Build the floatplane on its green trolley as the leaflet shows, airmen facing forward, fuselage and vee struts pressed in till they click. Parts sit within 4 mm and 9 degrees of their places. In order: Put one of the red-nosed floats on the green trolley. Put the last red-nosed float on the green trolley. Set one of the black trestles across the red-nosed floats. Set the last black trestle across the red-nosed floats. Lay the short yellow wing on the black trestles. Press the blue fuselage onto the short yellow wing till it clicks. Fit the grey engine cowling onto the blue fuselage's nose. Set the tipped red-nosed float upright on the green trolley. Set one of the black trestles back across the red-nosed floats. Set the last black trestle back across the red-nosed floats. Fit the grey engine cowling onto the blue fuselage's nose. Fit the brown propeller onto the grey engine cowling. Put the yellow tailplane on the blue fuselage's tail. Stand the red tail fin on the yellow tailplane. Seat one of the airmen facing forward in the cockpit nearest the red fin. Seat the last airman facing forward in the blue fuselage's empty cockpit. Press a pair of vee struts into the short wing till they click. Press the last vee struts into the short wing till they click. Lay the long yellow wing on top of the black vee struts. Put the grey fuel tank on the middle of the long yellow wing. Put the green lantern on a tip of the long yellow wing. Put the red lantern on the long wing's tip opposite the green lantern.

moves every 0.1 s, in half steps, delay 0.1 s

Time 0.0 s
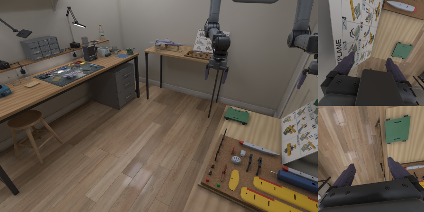C533 R586613496500600500588500452094e596558586 L687600443500600500412500548094e710558528

hold
B500499501
B500497505
B500495509
B500492514
B500488518
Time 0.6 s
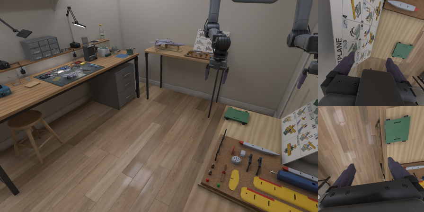C533 R587613495500600500588500453094e595558585 L688600444500600500411500547094e709558529

B500486523
B500483527
B500481531
B501478536
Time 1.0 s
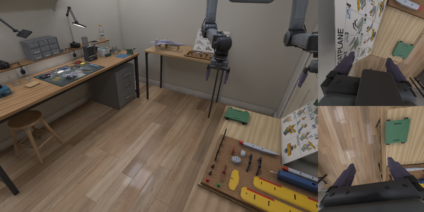C533 R588613493500600500591500460094e590558584 L693599449500600500409500540094e708558536

B501476540
B501473544
B501471547
B501469551
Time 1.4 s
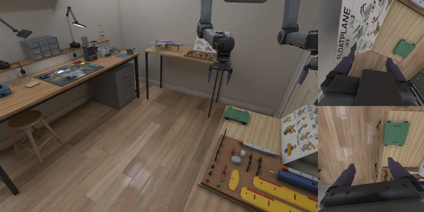C533 R590613490500600500596500473094e578558579 L701599461500600500404500527094e703558550

B501466555
B501464559
B502462561
B502461564
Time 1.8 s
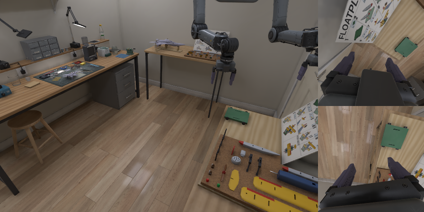C533 R594613486500600500600500490094e566558571 L708600477500600500400500510094e694558566

B502459567
B502457571
B503456573
B503454575
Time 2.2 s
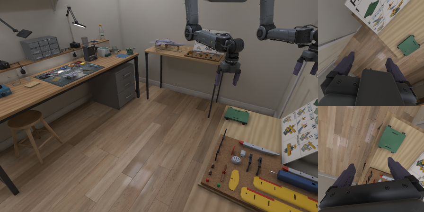C533 R599613483500600500600500509094e557558563 L713600495500600500400500491094e684558578

B503453577
B503452579
B503451580
B503450581
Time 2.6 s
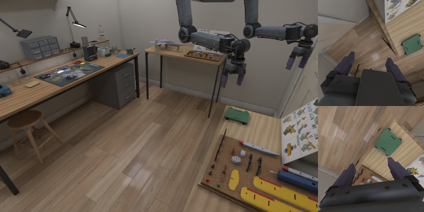C533 R606613480500600500595500532094e547558548 L714600519500600500405500468094e666558592

B503450583
B503449583
B503449584
B504448585
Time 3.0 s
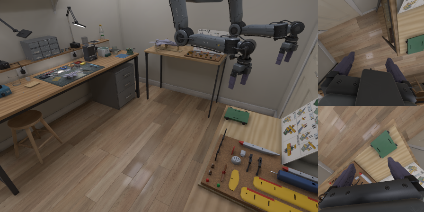C533 R615613479500600500582500558094e538558525 L707599547500600500418500442094e638558605

B504448585
B503448585
B503449584
B504449584
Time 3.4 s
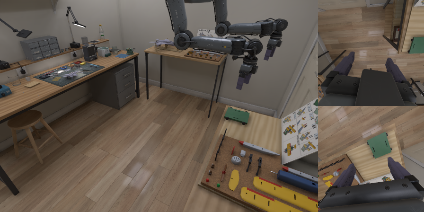C533 R623613480500600500566500575094e537558509 L696600567500600500434500425094e618558608

B504450582
B503450581
B503451580
B503452579
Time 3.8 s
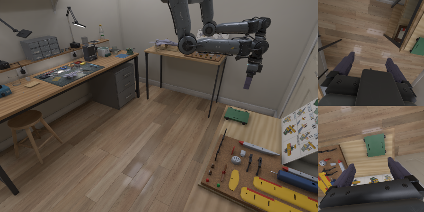C533 R630613483500600500545500589094e540558490 L679599586500600500455500411094e594558605

B503453577
B502454575
B502456573
B502457571
